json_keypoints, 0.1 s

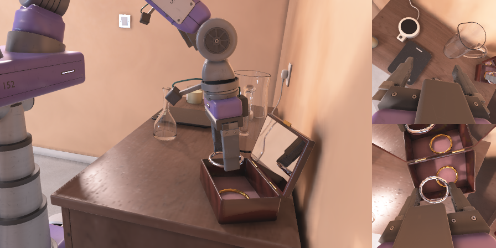R 640 -103 85, 16 8 -98, 39 -92 -1, 69. L 489 219 275, 52 24 -82, 42 -91 0, 94. Camera 681 -634 324, -22 92 -32, 97 25 6
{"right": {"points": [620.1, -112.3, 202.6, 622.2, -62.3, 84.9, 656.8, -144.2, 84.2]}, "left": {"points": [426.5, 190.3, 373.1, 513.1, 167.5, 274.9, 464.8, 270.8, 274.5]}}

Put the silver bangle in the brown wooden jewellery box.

{"right": {"points": [630.9, -119.7, 202.3, 635.8, -72.3, 84.5, 668.4, -149.5, 84.6]}, "left": {"points": [426.2, 190.6, 373.1, 512.8, 167.8, 275.0, 464.5, 271.0, 274.6]}}
